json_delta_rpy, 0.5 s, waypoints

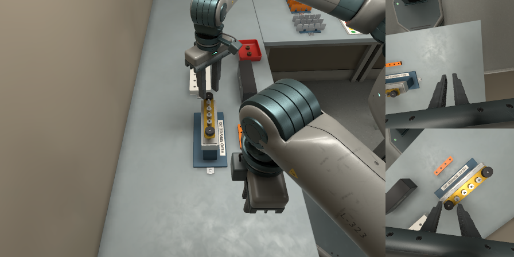R 634 -101 166, 0 0 -100, 77 63 0, 40. L 564 285 240, 0 -1 -100, 0 100 -1, 16. Base. Camera 647 477 729, 5 -61 -79, -100 -1 -5

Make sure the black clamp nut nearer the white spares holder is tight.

{"right": {"position": {"x": 0.9, "y": -3.7, "z": -24.2}, "rotation": {"roll": -0.3, "pitch": 0.5, "yaw": 3.6}}, "left": {"position": {"x": 0.3, "y": 0.3, "z": -0.4}}, "base": {"forward": -0.1, "left": 0.0, "turn_left": 0.0}}
